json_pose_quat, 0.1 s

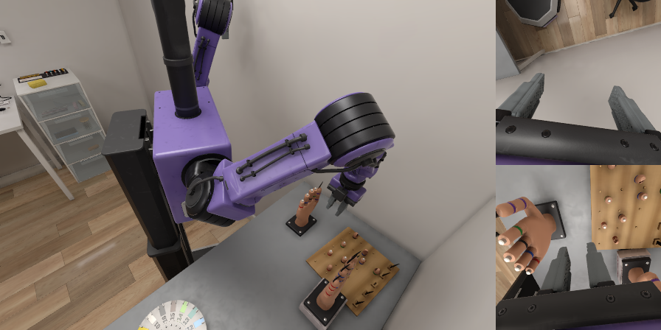R 467 -187 200, -10 4 -99, 42 -91 -8, 26. L 249 499 598, 0 0 -100, 0 100 0, 94. Base. Camera 45 -566 816, 22 72 -66, 96 -28 1
{"right": {"position": [0.467, -0.187, 0.200], "rotation": [0.029, -0.975, -0.215, 0.043], "gripper": 0.026}, "left": {"position": [0.249, 0.499, 0.598], "rotation": [0.000, 0.000, 1.000, 0.000], "gripper": 0.094}, "base": [0.000, 0.000, 0.000]}

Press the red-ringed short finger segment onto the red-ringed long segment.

{"right": {"position": [0.460, -0.237, 0.129], "rotation": [0.009, -0.976, -0.215, 0.017]}, "left": {"position": [0.250, 0.500, 0.598]}}
